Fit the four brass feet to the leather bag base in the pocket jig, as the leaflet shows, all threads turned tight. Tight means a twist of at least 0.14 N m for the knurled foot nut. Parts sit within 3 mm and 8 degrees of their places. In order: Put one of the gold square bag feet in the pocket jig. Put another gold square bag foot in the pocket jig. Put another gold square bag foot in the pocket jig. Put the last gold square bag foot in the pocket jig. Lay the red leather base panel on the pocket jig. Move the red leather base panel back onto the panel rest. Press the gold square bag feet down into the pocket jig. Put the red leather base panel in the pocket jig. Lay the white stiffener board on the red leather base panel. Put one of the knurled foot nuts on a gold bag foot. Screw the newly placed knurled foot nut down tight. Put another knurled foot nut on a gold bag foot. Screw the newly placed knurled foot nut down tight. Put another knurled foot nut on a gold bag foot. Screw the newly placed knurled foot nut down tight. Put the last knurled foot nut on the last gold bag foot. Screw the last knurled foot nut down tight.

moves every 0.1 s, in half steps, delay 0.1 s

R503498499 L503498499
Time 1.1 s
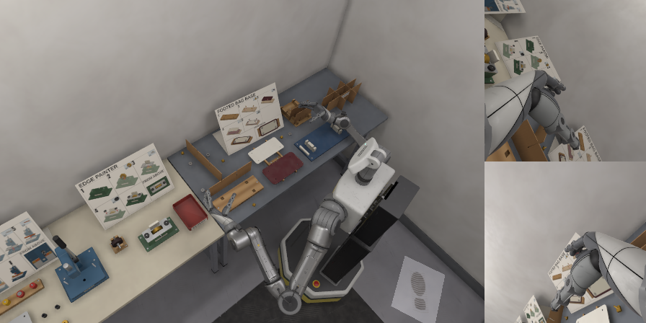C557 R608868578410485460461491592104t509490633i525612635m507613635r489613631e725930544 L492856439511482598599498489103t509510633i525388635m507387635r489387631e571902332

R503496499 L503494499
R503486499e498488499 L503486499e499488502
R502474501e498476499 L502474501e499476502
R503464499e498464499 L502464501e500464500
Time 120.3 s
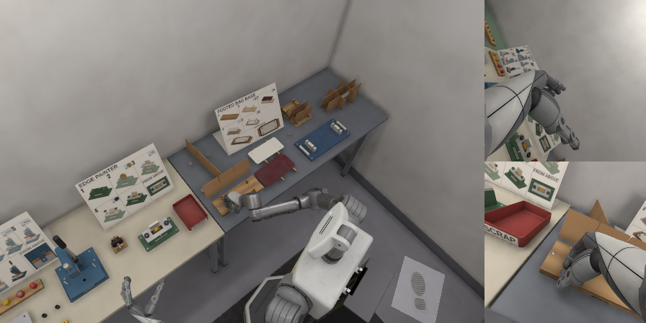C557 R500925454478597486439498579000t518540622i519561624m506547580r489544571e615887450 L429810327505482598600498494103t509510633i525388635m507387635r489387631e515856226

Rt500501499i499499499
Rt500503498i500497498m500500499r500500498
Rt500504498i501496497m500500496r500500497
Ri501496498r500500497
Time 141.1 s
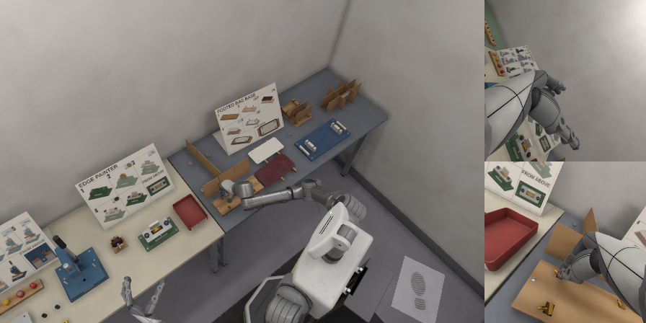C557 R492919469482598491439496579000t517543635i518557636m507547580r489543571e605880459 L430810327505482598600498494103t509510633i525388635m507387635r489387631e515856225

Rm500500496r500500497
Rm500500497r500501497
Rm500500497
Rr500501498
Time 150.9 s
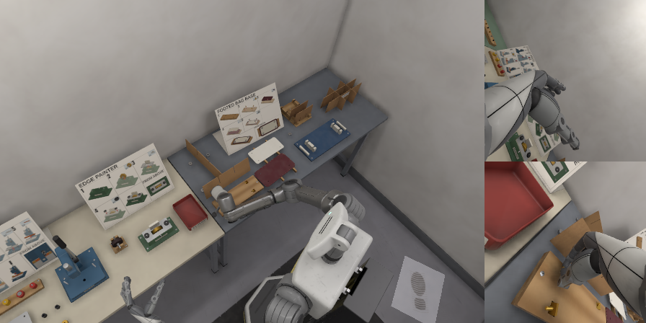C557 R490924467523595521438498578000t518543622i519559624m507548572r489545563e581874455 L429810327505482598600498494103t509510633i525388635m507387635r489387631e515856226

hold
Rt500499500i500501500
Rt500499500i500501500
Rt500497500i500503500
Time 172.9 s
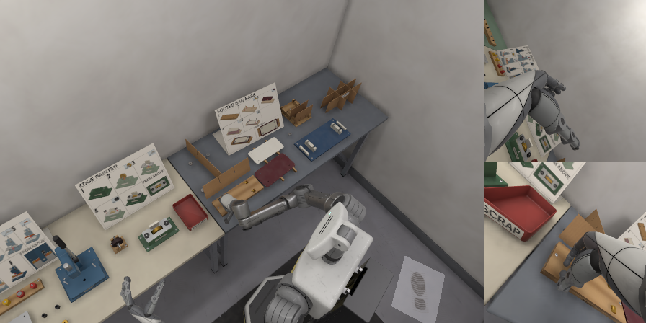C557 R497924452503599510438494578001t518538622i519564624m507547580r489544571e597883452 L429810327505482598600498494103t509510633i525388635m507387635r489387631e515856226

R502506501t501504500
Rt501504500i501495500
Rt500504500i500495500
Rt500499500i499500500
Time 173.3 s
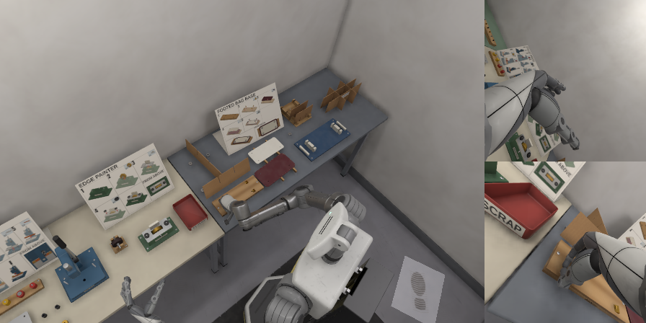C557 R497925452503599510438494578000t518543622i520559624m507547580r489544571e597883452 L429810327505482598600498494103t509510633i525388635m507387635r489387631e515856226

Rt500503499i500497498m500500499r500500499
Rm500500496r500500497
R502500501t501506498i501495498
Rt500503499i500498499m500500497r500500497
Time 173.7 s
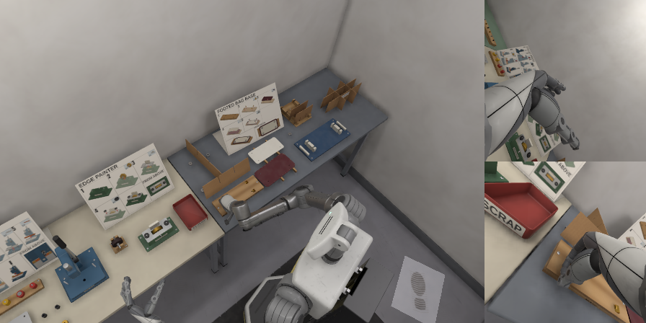C557 R497925452503599510438494578000t519544622i519557623m507547577r489544569e597883452 L429810327505482598600498494103t509510633i525388635m507387635r489387631e515856226

Rm500500497r500500497
Rm500500497
Rr500501498
hold
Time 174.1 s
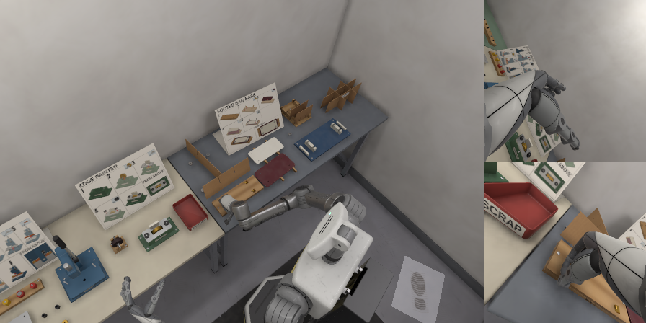C557 R497925452503599510438494578000t519545622i519557623m507547573r489544566e597883452 L429810327505482598600498494103t509510633i525388635m507387635r489387631e515856226

R506498502
R507500505
R507500505t500502500
R507498505
R507498505
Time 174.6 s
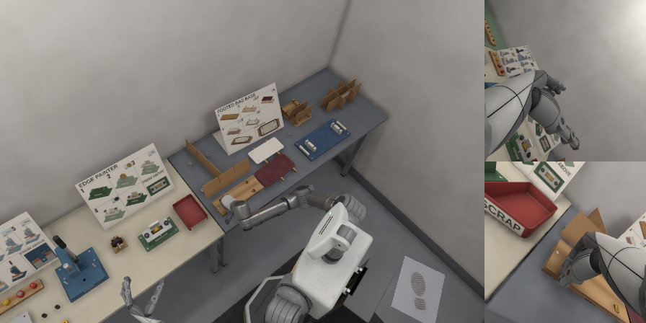C557 R498925453503599510438494578000t519545622i520557623m507547573r489545565e598883452 L429810327505482598600498494103t509510633i525388635m507387635r489387631e515856226

R507498505t501504498i501496498
R506496502m500500498r500500498
R504496501m500501497r500501498
R504496501r500501498
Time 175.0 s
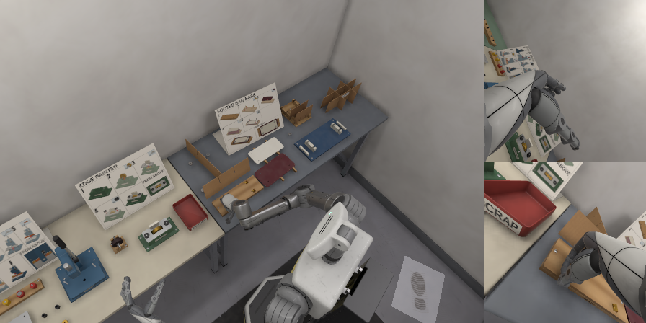C557 R499925453503599510438494578000t519546622i520557622m507547573r489545565e599883452 L429810327505482598600498494103t509510633i525388635m507387635r489387631e515856226

R506496502t500504499
Rt500504499i500496499m500500499r500500499
Rt500502500i500498500
Rm500499501r500499501
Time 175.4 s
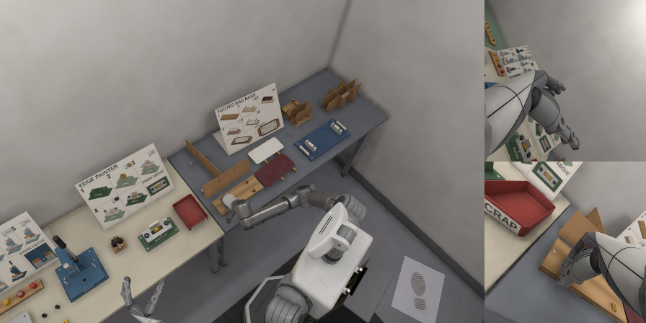C557 R499925454503599510438494578000t519545622i520557623m507548570r489546563e599883453 L429810327505482598600498494103t509510633i525388635m507387635r489387631e515856226

Rm500499502r500499502
Rm500500503
R503498503m500500502r500500502
R505496504
R507496505m500500501
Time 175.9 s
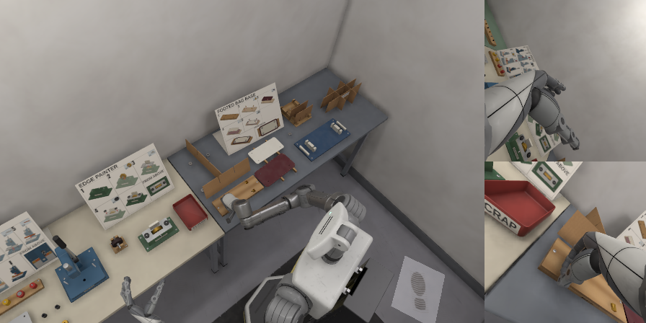C557 R500925454503599510438494578000t519544623i520557624m507547572r489545565e600883453 L429810327505482598600498494103t509510633i525388635m507387635r489387631e515856226

hold
R506496502t501503499i501497499
R508496503r500500499
R507498505m500500499
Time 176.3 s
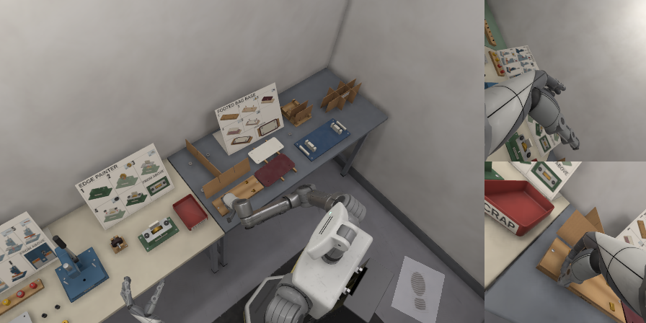C557 R500924454503599510438494578000t519546622i520557624m507547573r489545565e600883453 L429810327505482598600498494103t509510633i525388635m507387635r489387631e515856226

R505498504t500504498i500495498m500500498r500500498
Rt500505498r500501498
Rm500501498
hold
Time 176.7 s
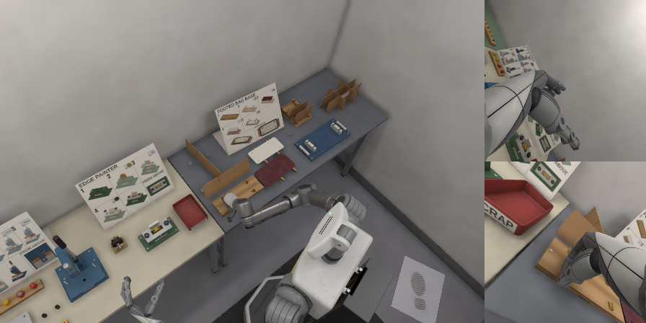C557 R501924455503599510438494578000t519545622i519557624m507548571r489546563e601883453 L429810327505482598600498494103t509510633i525388635m507387635r489387631e515856226

Rt500503499i500497498
Rm500499501r500499501
R501490498i501498499m500499502r500499502
R499478497t501502499m500499502
R501466498m500500502e488488511
R507460505i500498498r500500501
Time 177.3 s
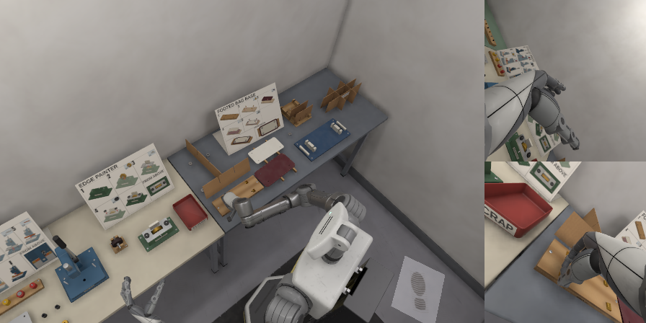C557 R500921454503599510438494578000t519545622i520557624m507547572r489545564e600883454 L429810327505482598600498494103t509510633i525388635m507387635r489387631e515856226

R528472523
R548488538
R564502552
R571510557e576486531
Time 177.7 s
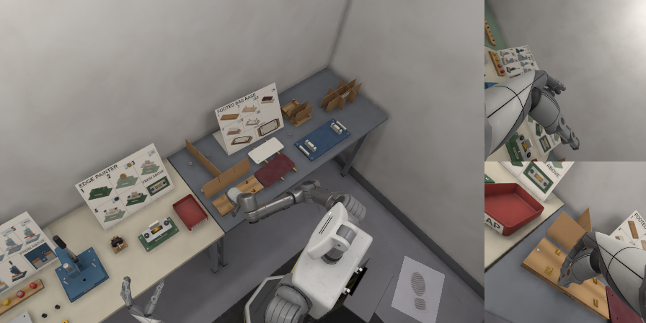C557 R507917460503599510438494578000t519545622i520558623m507547573r489545565e605881458 L429810327505482598600498494103t509510633i525388635m507387635r489387631e515856226

R569514556e576482531
R566516555e572484525
R557514548e562486517
R549514541e552486514
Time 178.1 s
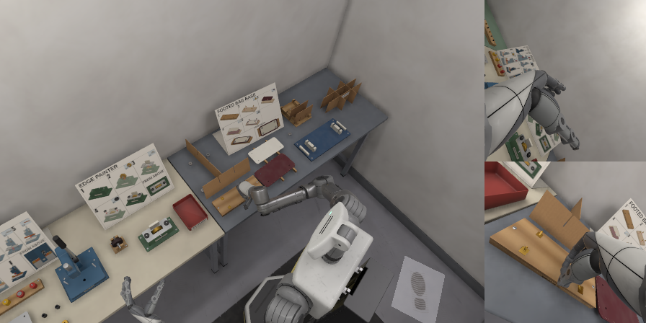C557 R522920471503599510438494578000t519545622i520558623m507547573r489545565e621878463 L430810327505482598600498494103t509510633i525388635m507387635r489387631e515856225

R540516531e542488508
R532518524e531492502
R522518516e521496501
R513514511
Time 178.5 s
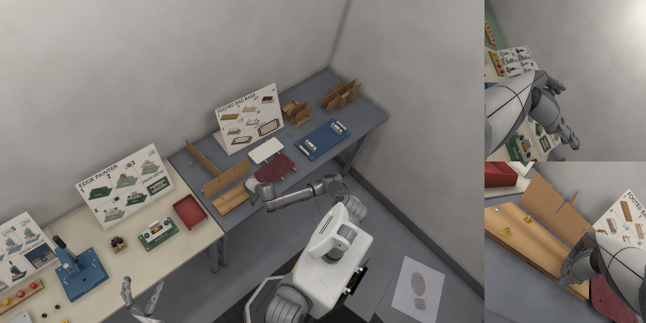C557 R529923477503599510438494578000t519545622i520558623m507547573r489545565e631875465 L430809327505482598600498494103t509510633i525388635m507387635r489387631e515855225

R509508505
hold
R502500501t500501499
hold
hold
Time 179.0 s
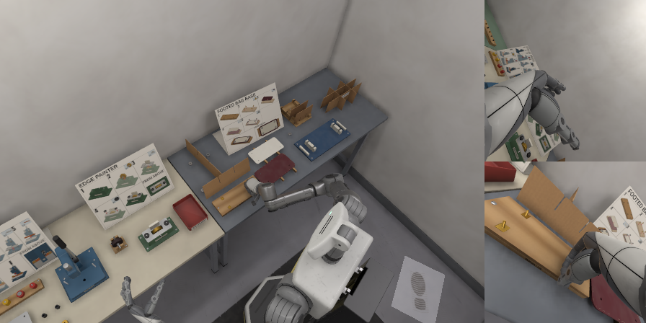C557 R530925478503599510438494578000t519545622i520558623m507547573r489545565e633875464 L429810327505482598600498494103t509510633i525388635m507387635r489387631e515856225

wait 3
R506500502
R509500505502500501500
R509500505
R507500505t500502499
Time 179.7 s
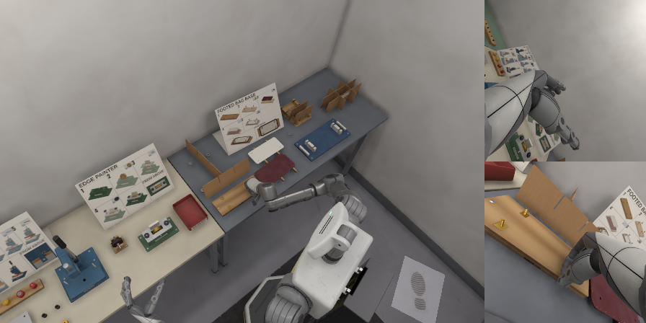C557 R531925479503599511438493578000t519544622i520557623m507547573r489545565e634875464 L429810327505482598600498494103t509510633i525388635m507387635r489387631e515856225

R507498505
hold
R506498502
R508496503t501503499i501498499
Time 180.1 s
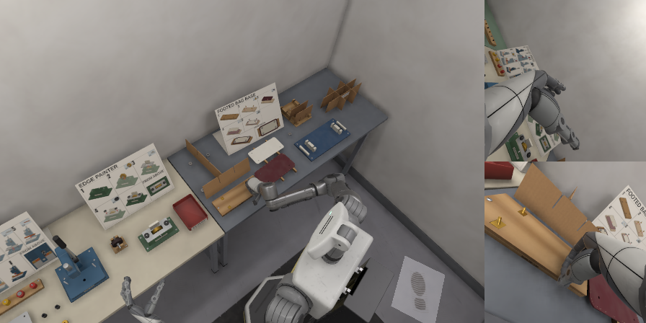C557 R532925479503599511438493578000t519545621i520557623m507547573r489545565e635875465 L429810327505482598600498494103t509510633i525388635m507387635r489387631e515856225

R507496505t500502500i500498500
R505496504
R506496502t500502500
R508496503
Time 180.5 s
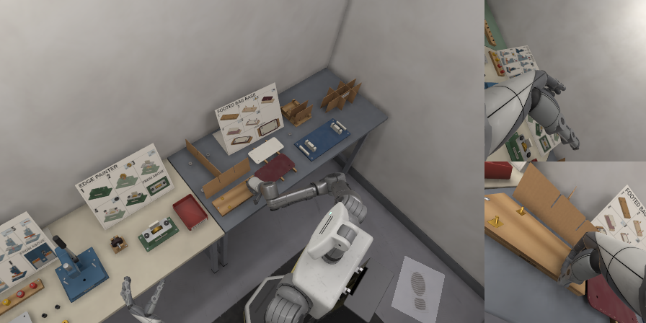C557 R533925480503599511438493578000t519546622i520556623m507547573r489545565e636874465 L430810327505482598600498494103t509510633i525388635m507387635r489387631e515856225

R507496505
R507496505i500497499
R507496505
hold
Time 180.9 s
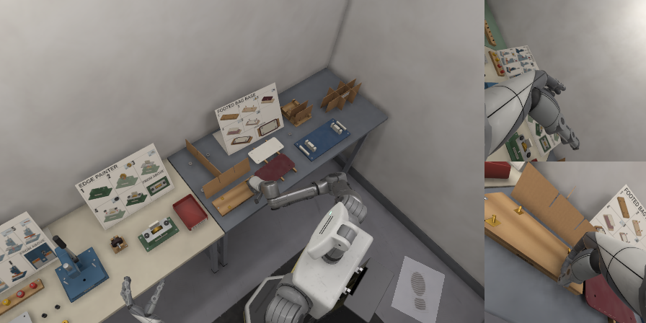C557 R534924481503599511438493578000t519546622i519557624m507547573r489545565e637873465 L430810327505482598600498494103t509510633i525388635m507387635r489387631e515856225

R504498501t500503499
hold
hold
Ri501496498
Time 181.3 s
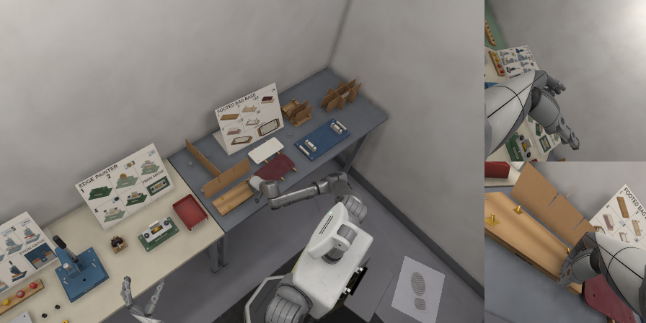C557 R534924481503599511438493578000t519545622i519557624m507547573r489545565e637873466 L429810327505482598600498494103t509510633i525388635m507387635r489387631e515856225

hold
R494496494
R483492488
R471492498
R461492514
R458496530e457492513
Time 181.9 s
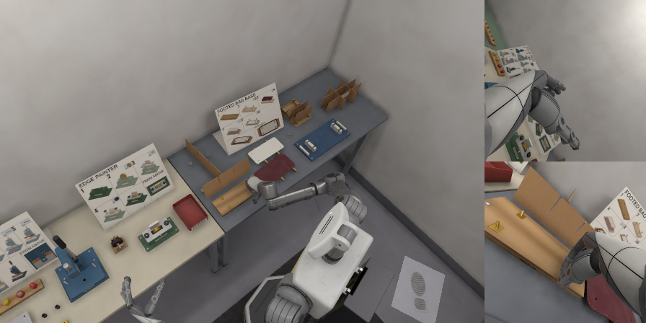C557 R531923480503599511438493578000t519545622i520557624m507547573r489545565e634874465 L430810327505482598600498494103t509510633i525388635m507387635r489387631e515856226

R463498540t500504499m500500499r500500499
R473504539t501505498i501495497
R481508531i501494497m500500498r500500498
R488508523t500503499i500496498
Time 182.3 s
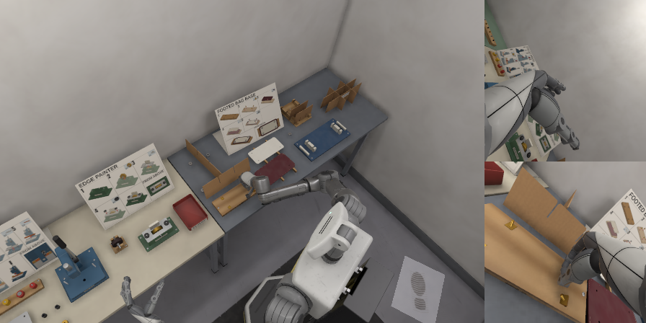C557 R523923488503599510438494578000t519545622i520557624m507547573r489545565e626873468 L429810328505483598600498494103t509510633i525388635m507387635r489387631e515856226

R497508516m499500500r499500500
R501506509i500497498m499500501r500500501
R501502503t501502499m500500502
Ri501498499r500500501
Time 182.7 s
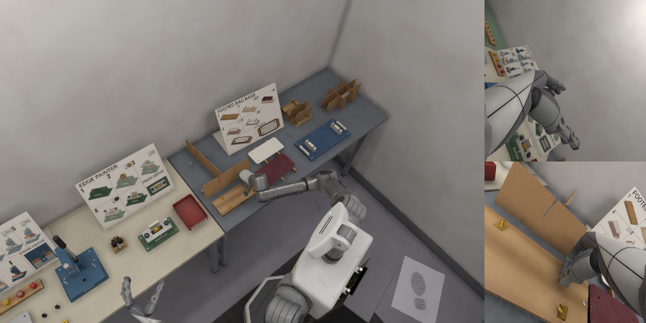C557 R521925491503599511438494578000t519545622i519557624m507547572r489545564e624872468 L430810327505482598600498494103t509510633i525388635m507387635r489387631e515856225

Rm500500501
Ri501498499
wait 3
R506500502t500502499
R508500503
R509500505
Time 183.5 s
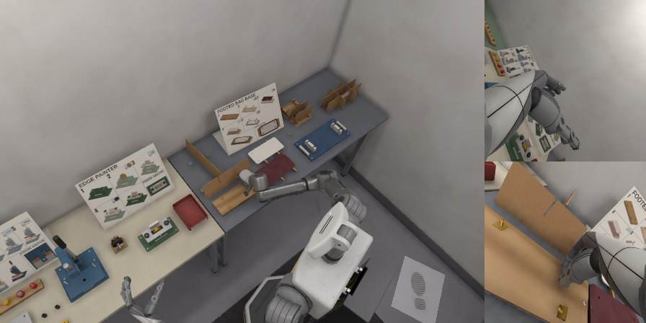C557 R521925492503599511438493578000t519545622i520558624m507547573r489545565e625872468 L429810327505482598600498494103t509510633i525388635m507387635r489387631e515856225

R507500505
R507498505
R507498505
R507496505
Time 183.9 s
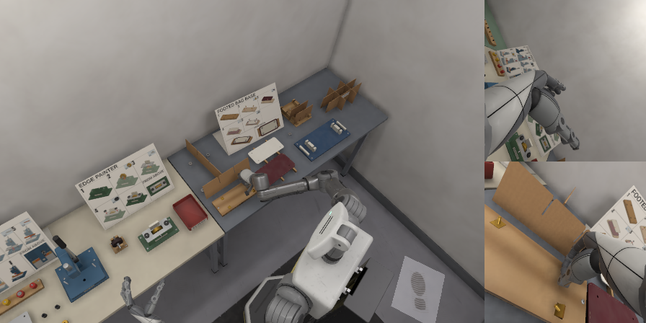C557 R522925492503599511438493578000t519545622i520558624m507547573r489545565e626872468 L429810327505482598600498494103t509510633i525388635m507387635r489387631e515856225

R505494504t500502499i500497498
R508494503t500503499m500500499r500500499
R508496503m500500498
R507496505i501496498
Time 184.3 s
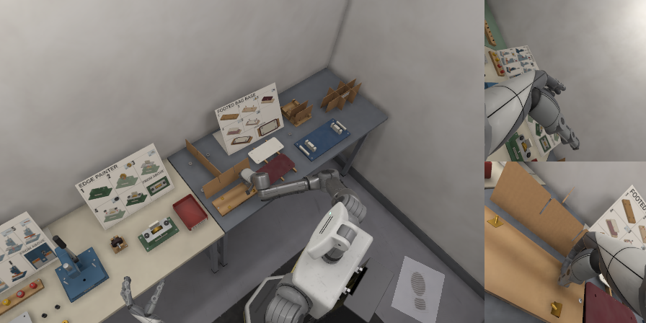C557 R523925493503599511438493578000t519546621i520557623m507547573r489545564e627872469 L429810327505482598600498494103t509510633i525388635m507387635r489387631e515856225

R507496505r500501499
R505496504t500502500i500498500
R505498504t500503499i500497499m500500501r500500501
R506498502t500504499i500496498r500499501
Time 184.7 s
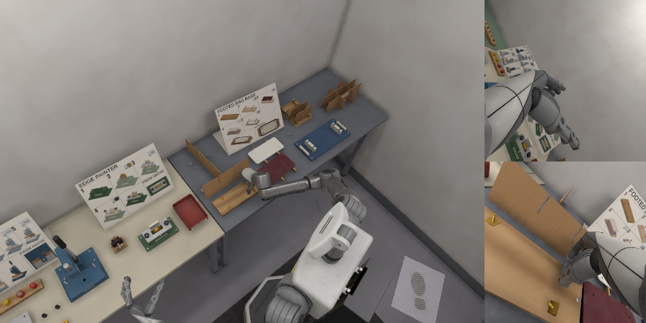C557 R524924494503599511438493578000t519545622i520557624m507547571r489546563e628871469 L430810327505482598600498494103t509510633i525388635m507387635r489387631e515856225

R506498502t501505499i501495498m500501500r500499500
Rt500503499i500496498
Rt500502499
Ri500497499m500499501r500500501
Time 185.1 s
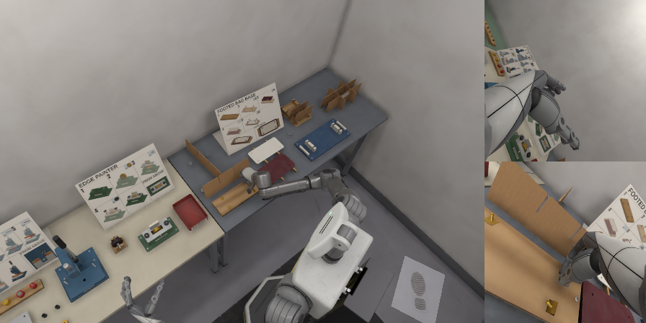C557 R525924494503599511438493578000t519546622i520557624m507548571r489545564e628871469 L430810327505482598600498494103t509510633i525388635m507387635r489387631e515856225

Rm500499502
hold
R499498497r500500501
R496496494
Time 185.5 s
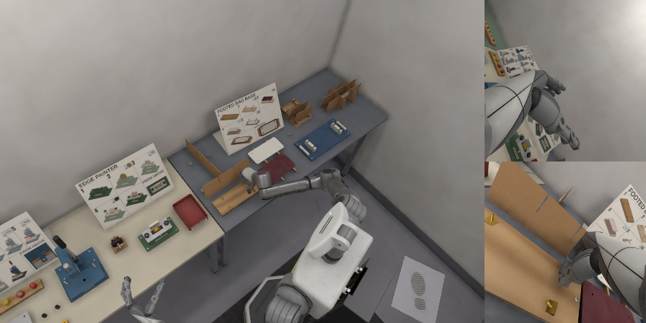C557 R525924494503599511438493578000t519545622i519557624m507547573r489545565e628871469 L430810327505482598600498494103t509510633i525388635m507387635r489387631e515856225

R491494490
R486490485
R489490477t500504499i501496498e483500500
R495492473t500505499i501495498m500501500r500500499
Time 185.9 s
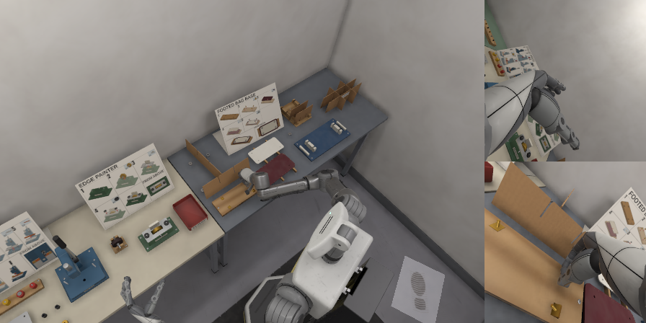C557 R522923492503599511438493578000t519546622i519557624m507547573r489545565e626872469 L429810328505483598600498494103t509510633i525388635m507387635r489387631e515856225

R511496468i501495498m500501499
R525500464t501505498i501494497m500501498r500501498
R534502463t500503499i500496498m500500499r500500499
R533504465i501497498m500499502r500500501
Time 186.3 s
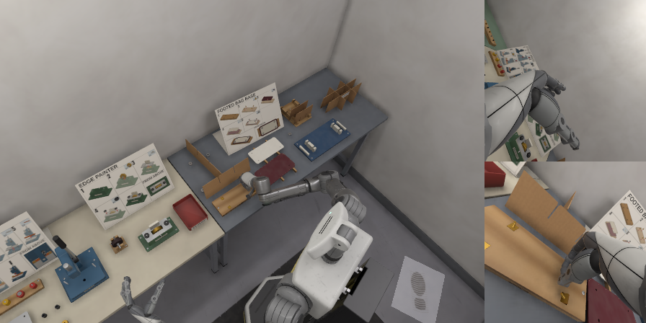C557 R523922486503599511438493578000t519546623i520557625m507548572r489545564e627873467 L429810327505482598600498494103t509510633i525388635m507387635r489387631e515856225

R530508470i501497498m500499503r500499502
R525510477r500499502
R518510485
R513510492
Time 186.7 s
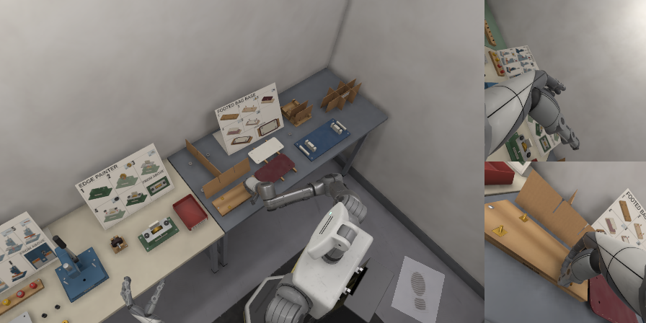C557 R529924479502599511438493578000t519545623i520558625m507547574r489544566e632875465 L429810327505482598600498494103t509510633i525388635m507387635r489387631e515856225

R508506496
R504502499r500501500
Rt500502499m500500499
hold
hold
Ri500497498
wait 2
R499498497515500482500e459498507
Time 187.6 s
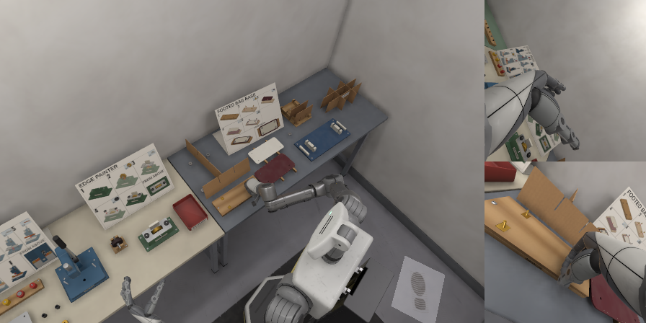C557 R531925478503599511438493578000t519545622i520558624m507547573r489545566e633876464 L429810327505482598600498494103t509510633i525388635m507387635r489387631e515856225

R496498494530500462500t500502499i501498499
R494500494537500454500i501498499
R494502494536500458500
R498502495523500472500
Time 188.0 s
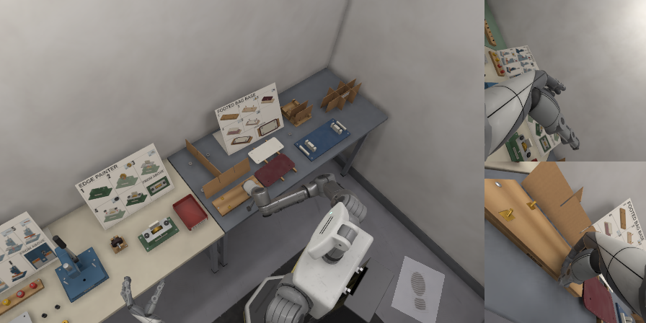C557 R531925478524593527437494577000t519545622i520558624m507547573r489545566e621876464 L429810328505483598600498495103t509510633i525388635m507387635r489387631e515856226

R503500499508500488500
R504500501t500501499
hold
hold
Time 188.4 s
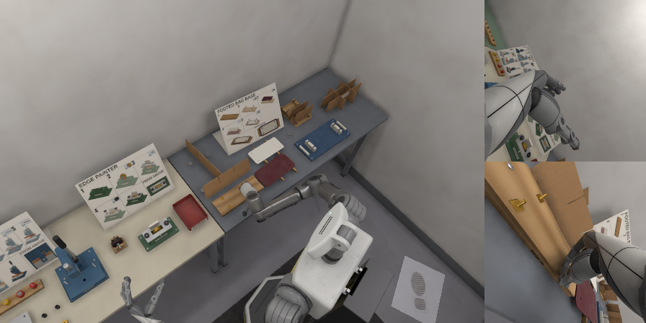C557 R530925478535586536436494577000t519545622i520558624m507547573r489545566e614877464 L429810327505482598600498494103t509510633i525388635m507387635r489387631e515856226

hold
hold
hold
R505500504
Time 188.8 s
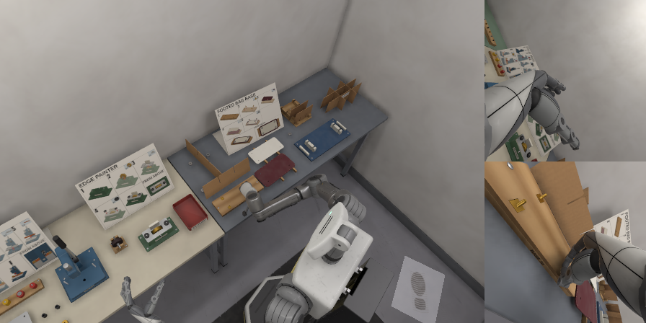C557 R530925478535586536436495577000t519544622i520558624m507547573r489545566e614877464 L429810327505482598600498494103t509510633i525388635m507387635r489387631e515856225

R508500507
R510500508
R511500506
R509498505
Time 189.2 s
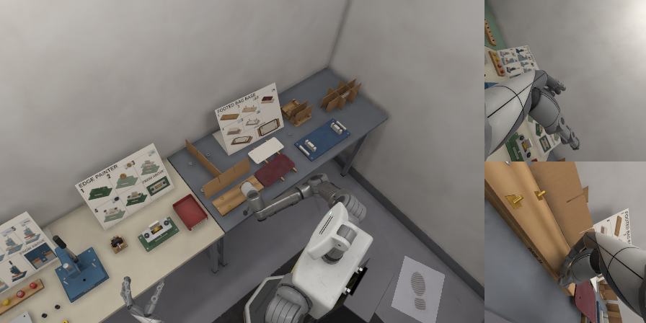C557 R532925479535586536436495577000t519544622i520557623m507547573r489545566e615877464 L429810327505482598600498494103t509510633i525388635m507387635r489387631e515856225

R507496505
R505496504499500502500
R505496504497500503500
R507496505496500505500t500503499i500498498e510492508
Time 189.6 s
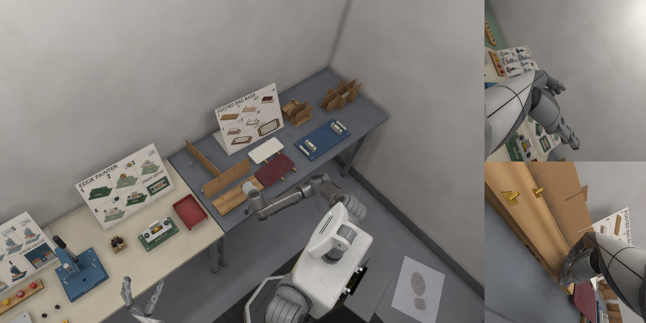C557 R533924480535587535436495577000t519545621i520556623m507547573r489545566e617876464 L429810327505482598600498494103t509510633i525388635m507387635r489387631e515856225

R508496503495500507500t500502500i500498499r500500499
R506496502t500502500
R504498501t500503500
hold
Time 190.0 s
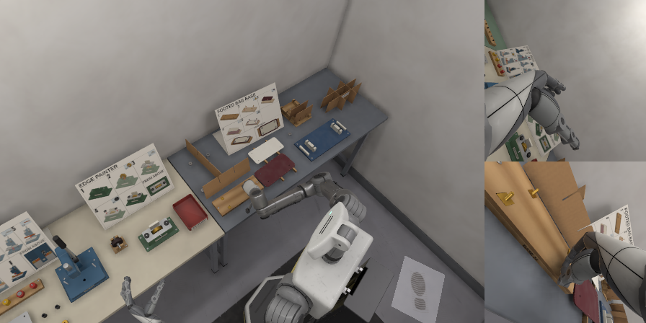C557 R533924480532589533436494577000t519546622i520556623m507547573r489545565e619875465 L430810327505482598600498494103t509510633i525388635m507387635r489387631e515855225

Ri500497499
R502498501499500502500
R506498502496500505500t500504499i500496499
R507498505493500508500t501505498i501495498
R509498505490500511500m500501499r500500499
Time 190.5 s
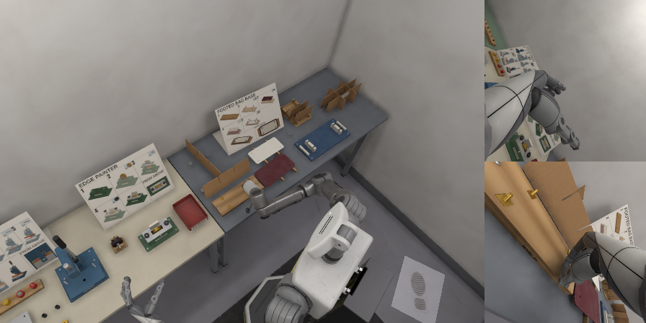C557 R533924480531589533436494577000t519545623i519557624m507547573r489545565e620875466 L429810327505482598600498494103t509510633i525388635m507387635r489387631e515855225

R509498505490500511500
R509498505492500512500t500504499
R507498505492500510500i501495498
R505498504495500507500t501505498i501494497m500500499
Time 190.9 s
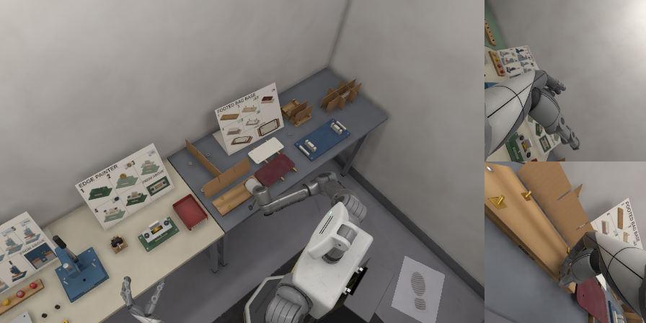C557 R534924481523594526437494577000t519546622i520557624m507548572r489545564e626874466 L430810327505482598600498494103t509510633i525388635m507387635r489387631e515855225

Ri501494497r500501499
hold
hold
hold
Rm500500499
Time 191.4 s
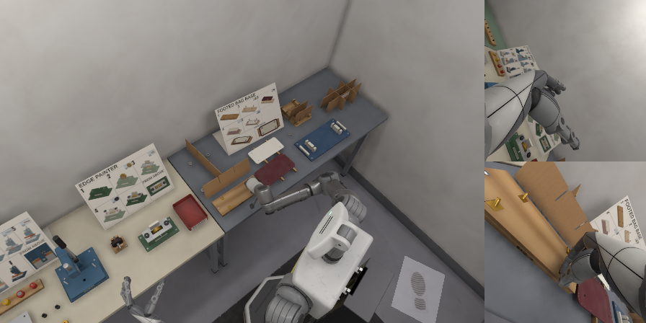C557 R535924481521595524437494577000t519546622i520557624m507548571r489546563e628874466 L429810327505482598600498494103t509510633i525388635m507387635r489387631e515855225

R504500501r500500499
R506500502
hold
R504498501t500504499i500495498
Ri500498499m500500502r500499502
